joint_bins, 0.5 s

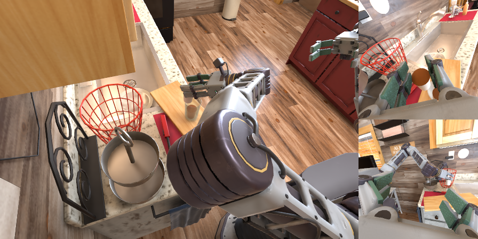R joints 42 21 -10 109 -62 87 -11, 463 -58 371, -28 96 -7, 89 23 -41, 112. L joints -33 134 34 125 -124 86 117, 592 365 242, 62 63 -47, 72 -70 0, 42. Torso joints 346. Camera 122 589 742, 55 -22 -81, -33 -94 4

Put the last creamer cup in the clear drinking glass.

128 128 128 128 128 128 128 255 115 129 138 126 116 117 123 85 129
